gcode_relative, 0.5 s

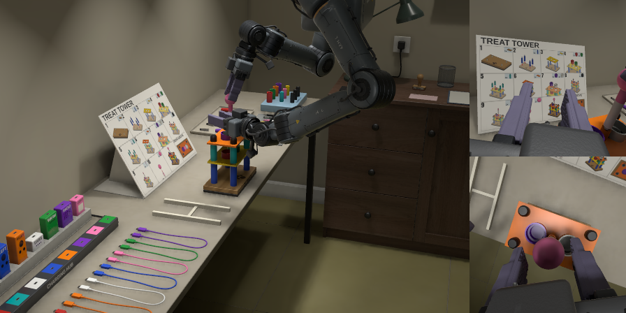R 322 59 313, 28 17 -94, 50 -87 0, 52. L 319 201 280, 90 -43 0, -43 -90 0, 36. Base. Camera -352 2003 926, 30 -88 -37, -95 -32 0

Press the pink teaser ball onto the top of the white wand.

T1 G91 G1 X0.0 Y-66.3 Z14.9
